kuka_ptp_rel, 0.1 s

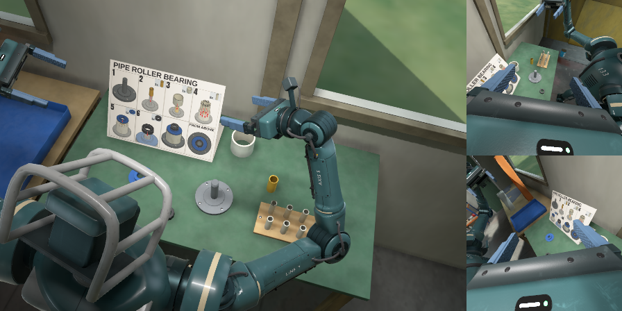R joints 77 49 -23 101 -70 84 0, 453 -176 532, 33 84 -42, 88 -44 -18, 110. L joints 81 67 -26 95 -41 92 -31, 370 264 563, 15 -90 -40, -99 -13 -8, 110. Torso joints 473. Base. Camera -162 -266 1262, 55 9 -83, 26 -96 7

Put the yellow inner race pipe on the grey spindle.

R: PTP_REL {A1 -4.57, A2 -1.80, A3 1.72, A4 -0.12, A5 -5.65, A6 -1.10, A7 -0.16}
L: PTP_REL {A1 -0.23, A2 0.12, A3 0.06, A4 0.09, A5 0.06, A6 -0.08, A7 -0.15}
SET_torso({t1 0.8})
